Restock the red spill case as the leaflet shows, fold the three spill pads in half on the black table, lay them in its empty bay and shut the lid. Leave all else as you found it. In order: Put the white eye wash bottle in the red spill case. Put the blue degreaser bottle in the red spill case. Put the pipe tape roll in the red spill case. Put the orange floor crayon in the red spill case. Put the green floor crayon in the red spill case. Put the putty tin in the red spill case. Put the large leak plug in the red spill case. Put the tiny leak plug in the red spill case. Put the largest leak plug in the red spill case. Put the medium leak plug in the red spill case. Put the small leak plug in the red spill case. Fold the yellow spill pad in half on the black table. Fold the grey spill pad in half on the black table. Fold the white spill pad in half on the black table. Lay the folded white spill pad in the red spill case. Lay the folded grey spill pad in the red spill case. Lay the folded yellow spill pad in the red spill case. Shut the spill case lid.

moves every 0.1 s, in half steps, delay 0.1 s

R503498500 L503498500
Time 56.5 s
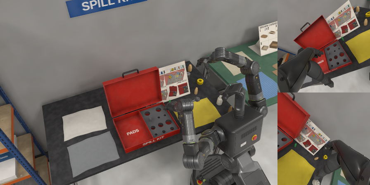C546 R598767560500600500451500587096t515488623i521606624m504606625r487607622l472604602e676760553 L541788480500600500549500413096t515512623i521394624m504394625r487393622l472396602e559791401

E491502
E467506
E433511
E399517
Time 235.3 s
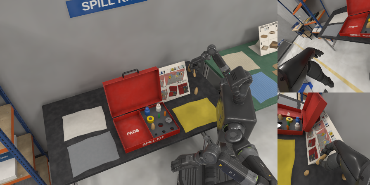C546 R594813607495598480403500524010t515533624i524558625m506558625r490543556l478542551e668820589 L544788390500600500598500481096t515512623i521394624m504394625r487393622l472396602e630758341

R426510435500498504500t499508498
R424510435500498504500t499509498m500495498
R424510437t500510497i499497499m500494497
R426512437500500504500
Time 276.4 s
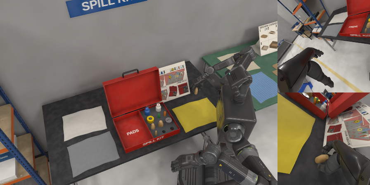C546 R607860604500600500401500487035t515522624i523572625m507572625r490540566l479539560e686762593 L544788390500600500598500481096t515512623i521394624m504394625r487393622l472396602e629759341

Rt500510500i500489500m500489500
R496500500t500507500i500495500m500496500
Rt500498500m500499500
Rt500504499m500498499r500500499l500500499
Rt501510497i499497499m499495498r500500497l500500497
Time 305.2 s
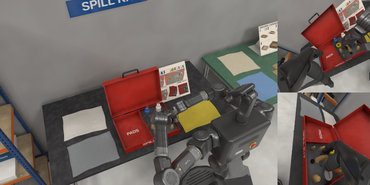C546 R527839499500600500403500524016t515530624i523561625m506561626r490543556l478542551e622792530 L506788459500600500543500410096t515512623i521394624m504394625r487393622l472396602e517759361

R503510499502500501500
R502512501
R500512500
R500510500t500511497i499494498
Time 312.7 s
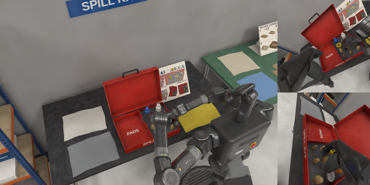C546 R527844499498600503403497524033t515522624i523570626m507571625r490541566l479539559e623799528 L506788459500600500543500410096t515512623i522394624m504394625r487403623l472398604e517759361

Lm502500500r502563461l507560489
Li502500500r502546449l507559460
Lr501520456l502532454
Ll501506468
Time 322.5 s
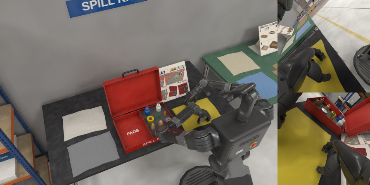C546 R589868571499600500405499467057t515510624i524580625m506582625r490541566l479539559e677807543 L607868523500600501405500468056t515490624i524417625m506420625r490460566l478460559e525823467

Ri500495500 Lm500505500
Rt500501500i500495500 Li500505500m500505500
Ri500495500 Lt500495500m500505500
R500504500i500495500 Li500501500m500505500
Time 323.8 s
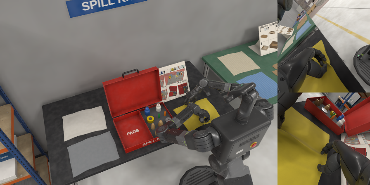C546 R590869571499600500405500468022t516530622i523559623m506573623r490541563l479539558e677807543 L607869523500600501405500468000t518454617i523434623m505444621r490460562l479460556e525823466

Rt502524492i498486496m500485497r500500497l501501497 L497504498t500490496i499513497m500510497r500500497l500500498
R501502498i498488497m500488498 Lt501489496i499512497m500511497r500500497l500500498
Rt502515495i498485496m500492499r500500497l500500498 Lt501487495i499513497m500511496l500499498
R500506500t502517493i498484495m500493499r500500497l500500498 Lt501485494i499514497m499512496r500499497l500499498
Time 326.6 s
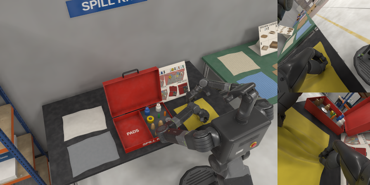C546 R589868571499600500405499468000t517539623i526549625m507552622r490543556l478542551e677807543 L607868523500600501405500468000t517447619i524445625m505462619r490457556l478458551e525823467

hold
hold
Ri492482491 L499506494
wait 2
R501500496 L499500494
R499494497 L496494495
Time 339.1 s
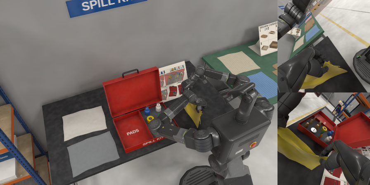C546 R575829564500600500407500463003t515536623i524551626m506557623r490543556l478542551e668790548 L594828518500600500407500462004t516465624i523440624m508451626r490458556l478458551e512806467

R493480495 L493482495
R497484498 L495486497
L497490498
hold
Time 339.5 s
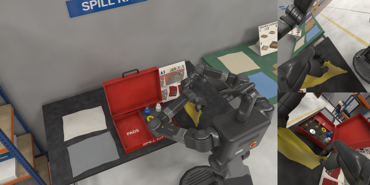C546 R574826564500600500407500463003t515536623i524551626m506557623r490543556l478542551e667789548 L592826518500600500407500462004t516465624i523440624m508451626r490458556l478458551e511804467

hold
hold
hold
hold
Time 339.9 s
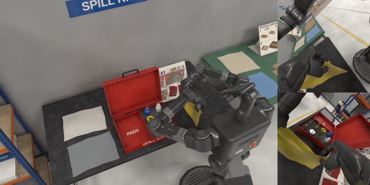C546 R574827564500600500407500463003t515536623i524551626m506557623r490543556l478542551e667789548 L592826518500600500407500462004t516465624i523440624m508451626r490458556l478458551e511804467

hold
L502500497
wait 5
R501502498 L504502498
R501506498 L504508498
R503514499501500503500 L506514499499500502500
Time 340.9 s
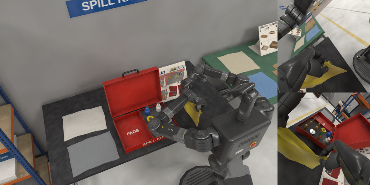C546 R575827564500600500407500463003t515536623i524551626m506557623r490543556l478542551e667790548 L593827518500600500407500462004t516465624i523440624m508451626r490458556l478458551e512805467

R504520501e508508498 L504520501
R506526502499500504500e511512498 L506526502499500504500
R508530503 L509532501499500504500
R509536501498500503500 L512534501499500504500
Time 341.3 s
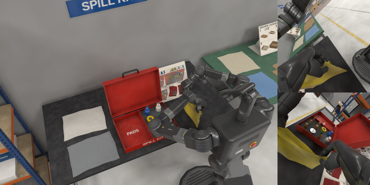C546 R575832564498600499407498463003t515536623i524551626m506557623r490543556l478542551e669792548 L594832518498600499407498462004t516465624i523440624m508451626r490458556l478458551e513807467

R511534502499500504500 L512534501499500504500
R514530505498500506500 L515532503499500504500
R520526506 L520528506498500503500
R525524510498500506500 L526524508498500503500
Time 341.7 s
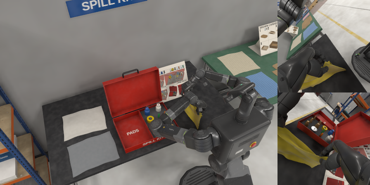C546 R577838565495600498407495463003t515536623i524551626m506557623r490543556l478542551e671796547 L596838519496600499407495462004t516465624i523440624m508451626r490458556l478458551e516809469

R528522509498500506500 L528522509498500506500
R530520509498500506500 L529522508498500506500
R530520509499500504500 L529520508498500506500
R528520509499500504500 L530520509
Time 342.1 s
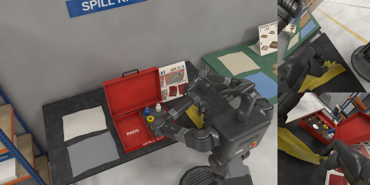C546 R583843568492600497408491463003t515536623i524551626m506557623r490543556l478542551e677800546 L602843521492600496408491463004t516465624i523440624m508451626r490458556l478458551e521811473

R528522509497500505500 L529520510499500504500
R528520509497500505500 L528522509498500506500
R530522509497500505500 L529522508498500506500
R529520510499500504500 L529520508498500506500
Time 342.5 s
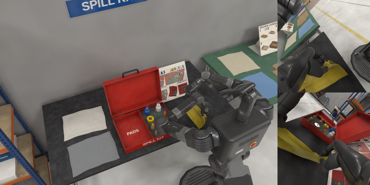C546 R588847569489599495408488463003t515536623i524551626m506557623r490543556l478542551e681803544 L606847523489599495408488463004t516465624i523440624m508451626r490458556l478458551e526812477

R528522509499500504500 L529520508499500504500
R528520509499500504500 L528520509499500504500
R529522508498500506500e519508494 L528522509499500504500
R526520508498500506500 L528522509498500506500
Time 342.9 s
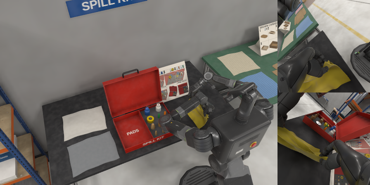C546 R593852572486599494408485463003t515536623i524551626m506557623r490543556l478542551e685805543 L612851525486599494408484463004t516465624i523440624m508451626r490458556l478458551e532813481

R528520509498500506500 L529520508
R529522508 L529520508499500504500
R529520508498500503500 L527520506499500504500
R526520508497500505500 L529520508498500506500
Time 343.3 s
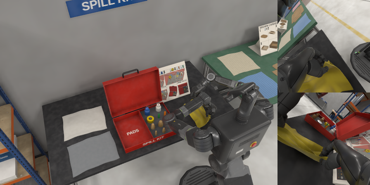C546 R599856574482598493409480463003t515537623i524551626m506557623r490543556l478542551e688807541 L618856528482598493409480463004t516465624i523440624m508451626r490458556l478458551e538814484

R528522509498500506500 L528522509498500506500
R528522509498500506500 L528522509498500506500
R528520509499500504500 L528522509e533496515
R528520509499500504500i497488496 L529520508498500503500e530486520
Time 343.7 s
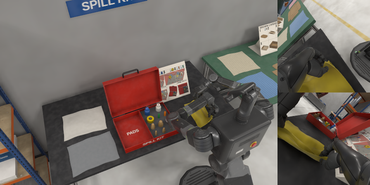C546 R604861576478597491410476464003t515537623i524551626m506557623r490543556l478542551e690810540 L623861530478597491410476464004t516465624i523440624m508451626r490458556l478458551e545814487

R526520508499500504500 L526520508499500504500e527478524
R524518507498500503500 L524518507499500504500e530482520
R520514506498500503500 L521514505499500504500
R515510503t501515495m500496498 L515510503
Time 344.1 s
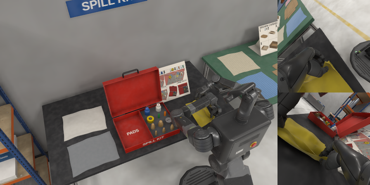C546 R609864578476597490410474464002t516536623i525550626m506557623r490543556l478542551e692812539 L628864532475596490411474464004t517465624i523440624m508451626r490458556l478458551e551811491

R512508501501500503500 L511506502
Rm500496499 L504502501500500500500
R503500499500500500500
hold
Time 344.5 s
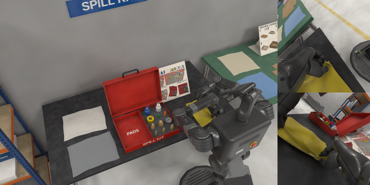C546 R611866579474596490411472464002t516536623i525551626m506557623r490543556l478542551e692812538 L629866532474596490411472464004t517465624i523440624m508451626r490458556l478458551e553811491

L499498497
R499500497t501516495
Rt501513496i496491496m499498499r499500501 Lt500485495i500501499m497508495r500500501
Rt500502499i499502500m500504501r499500503l501498502 Lt499496498i500496500m499497498r500501502l501501503
Rt499490500i500515500m500512501r500498507l501497505 Lt499508500i500491502m500483500r500502505l501502507
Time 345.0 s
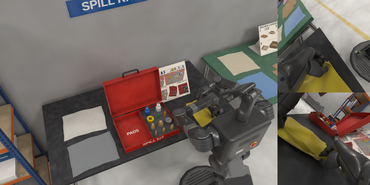C546 R611866579474596490411472464002t516537624i525551626m506557624r490543556l478542551e692812538 L629866532474596490411472464004t516465624i523440624m507451626r490458556l478458551e553811491

Rt499485500i500518500m500514501r500497508l501498508 Lt499513501i501489502m500482500r500502508l500501505
Rt500485501i500519500m500512501 Lt499515501m499480500r500501507l500501503
Rt500492501i499510499m500505501r500498503l500501503 Lt499509500m499490499l500500502
Rr500500502l500500501 Lt500503500i500499500m500496500r500500502
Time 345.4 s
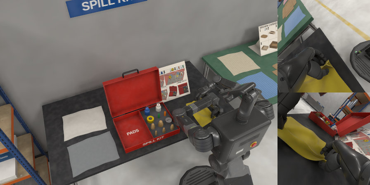C546 R611866579474596490411472464033t515523624i525570626m506571625r490540564l479539559e692812538 L630866532474596490411472464032t515476624i524429626m506430625r490460564l478460557e553811491

Ll500500502
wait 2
Ll501501501
hold
R501496498 L501498498
R504496501 L504498501
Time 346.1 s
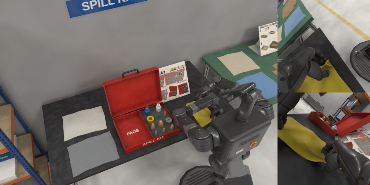C546 R611866579474596490411472464035t515522625i524572625m506571626r490540566l478539559e692812538 L629866532474596490411472464034t515478624i524428626m507429626r490460566l479461560e553811491

R509496501 L509496501
R512496503 L513496502
R518496505 L518494505
R523494506 L523494506
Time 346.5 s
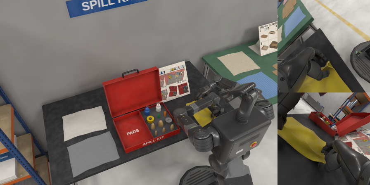C546 R614866580474596490411472464035t515522625i524572625m506571626r490540566l478539559e693812538 L633866534474596490411472464034t515478624i524428626m507429626r490460566l479461560e555811492

R526494508 L526494508
R526494508 L526494508
R524494507 L524492507
R520490506 L520490506501500498500
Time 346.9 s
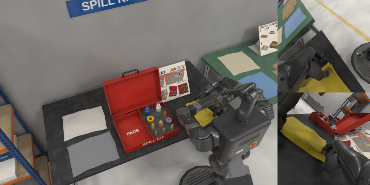C546 R619865582474596490411472464035t515522625i524572625m506571626r490540566l478539559e695811538 L638865536474596490411472464034t515478624i524428626m507429626r490460566l479461560e561810493

R517484504502500497500 L515484503502500497500
R511478502503500492500 L509478501503500492500
R506472499504500491500e512476508 L506472499504500491500
R501470498504500491500 L501470498505500489500e483488503
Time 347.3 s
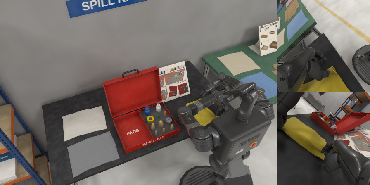C546 R621862583478597491410476464035t515522625i524572625m506571626r490540566l478539559e697809538 L640861536478597491410476464034t515478624i524428626m507429626r490460566l479461560e561809494

R501468498505500489500 L501468498505500489500e481480506
R501468498503500488500 L498470499504500491500e478478507
R501468498503500488500 L501470498504500491500e482480505
R501468498504500491500 L501470498505500489500e481482504
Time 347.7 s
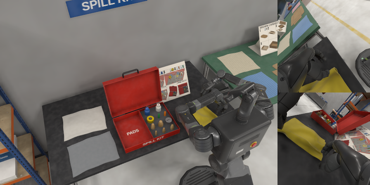C546 R621856583485599494408484464035t515522625i524572625m506571626r490540566l478539559e698804540 L640856537484599494409483463034t515478624i524428626m507429626r490460566l479461560e557806494

R501470498504498491500 L501470498503500488500e482480505
R499474497504498491500 L499474497502500489500e485482504
R499478497503500492500 L499480497502500494500e491484503
R499482497 L499484497502500497500
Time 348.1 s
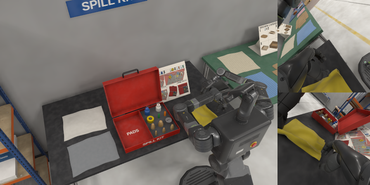C546 R622852583491599496408490463035t515522625i524572625m506571626r490540566l478539559e699801541 L641851537491599496408490463034t515478624i524428626m507429626r490460566l479461560e553802495

R499490497501500498500 L499490497502500497500
R499494497501500498500
L499496497
hold
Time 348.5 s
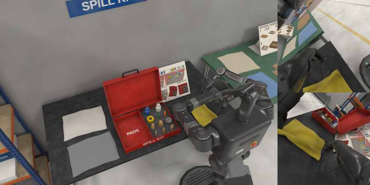C546 R622851583492600497408491463035t515522625i524572625m506571626r490540566l478539559e699800541 L641850537492600497408492463034t515478624i524428626m507429626r490460566l479461560e552802495

hold
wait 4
R504490491501498498500t500495500i500505501m500505500 L487494494t500505500i500495500m500495500
R508482484502498497500t500490500i500510501m500511500 L475492490t500511500i500490500m500489500
R517472475502498494500t500485500i500515500m500516500 L459486486501498498500t500516500i500485500m500484500
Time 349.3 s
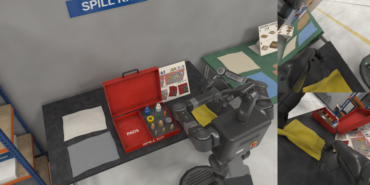C546 R623849582493600497408492462043t515518625i524576626m506576626r490540566l478539559e700800541 L639850536492600497408492463042t515482625i524424626m507424626r490460566l479461560e550802494

R521464466503498492500t500482500i500517500m500517500 L448484481t500518500i500483500m500483500
R526456455504496491500 L432480475499498497500
R530454445504494491500 L422478473499498497500
R525460435503494492500 L415476471501498496500
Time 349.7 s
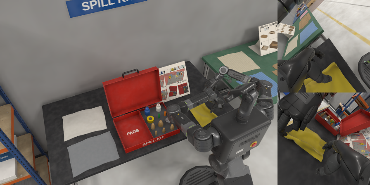C546 R628842575498600500408498460077t515501625i524593626m506592626r490540566l478539559e708796539 L627847532494600497408493461076t515499625i524408626m507408626r490460566l479461560e538802490

R517468425501494496500 L414476470502496497500
R512476419498494499500 L414476470e421488456
R509480416498494499500 L414476470499496497500e425484454
R506480417 L415474471499498497500
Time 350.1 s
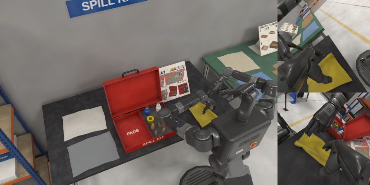C546 R632837559500600501410501456078t515500625i524593626m506593626r490540566l478539559e717793534 L609842526497600499409496459077t515500625i524407626m507407626r490460566l479461560e523800481

R506480417500494500500e536482479 L415476471501498496500
R507480415499494502500 L414476470502498497500
R504482416499494502500 L414478470499496497500
R494482421497494501500 L415476476499496497500
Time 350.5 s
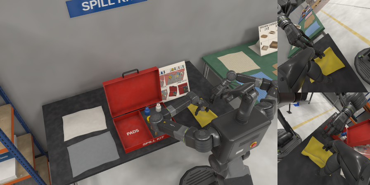C546 R633834543500600501412500453078t515500625i524593626m506593626r490540566l478539559e724790530 L593837521499600500410499457077t515500625i524407626m507407626r490460566l479461560e510798469

R480486430498494499500 L416478484499496497500
R456490443498494499500 L419480505501496498500
R438492453500494500500 L423482527500494500500
R426492459500494500500 L425484546500492500500
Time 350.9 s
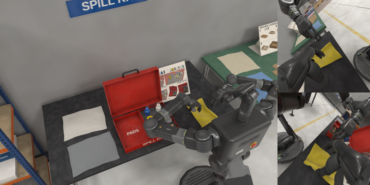C546 R625832532500600500414500449078t515500625i524593626m506593626r490540566l478539559e720792533 L578834523500600500411500454077t515500625i524407626m507407626r490460566l479461560e503796459

R424494463500494500500e434514540 L428484552500492500500
R424494463e430512539 L428486555500492500500
R422494461500496500500e426510537 L428484555500492500500
R423494460500494500500 L436486555500492500500
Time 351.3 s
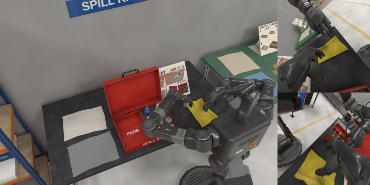C546 R610831525501600500415501447078t515500625i524593626m506593626r490540566l478539559e706795540 L564831533501600500414500449077t515500625i524407626m507407626r490460566l479461560e502794458

R424492463501494503500 L448486559500492500500
R425494461501494503500 L473492568501492503500
R428494463 L496494577502492501500e532488553
R436494466500496500500 L513496574502492501500
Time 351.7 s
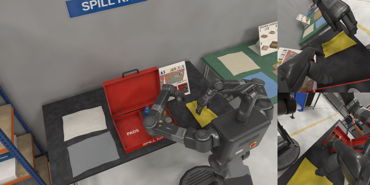C546 R596831518500600500417500444078t515500625i524593626m506593626r490540566l478539559e691797545 L559830547500600500416500445077t515500625i524407626m507407626r490460566l479461560e505792465

R447496471500496500500 L515498563
R460496477 L513498548502494501500
R471496482 L509496533
R483496489 L506496516
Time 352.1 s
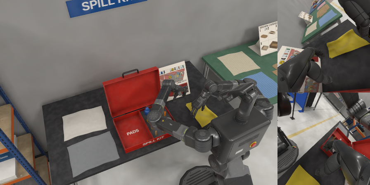C546 R588830514501600500418500442078t515500625i524593626m506593626r490540566l478539559e681797546 L561830556500600500418500442077t515500625i524407626m507407626r490460566l479461560e511791473

L504498505
hold
R501498498500498500500
L501498498
hold
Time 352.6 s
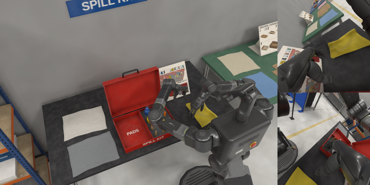C546 R588830514500600500419500442078t515500625i524593626m506593626r490540566l478539559e679797546 L561830556500600500418500442077t515500625i524407626m507407626r490460566l479461560e512791473

hold
R501498498
hold
R503500499 L503498499
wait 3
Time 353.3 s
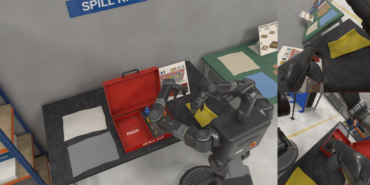C546 R588830514500600500419500442078t515500625i524593626m506593626r490540566l478539559e680798546 L561830557500600500418500442077t515500625i524407626m507407626r490460566l479461560e512791474

hold
B500502500
B500507499
B499512498
B499517497
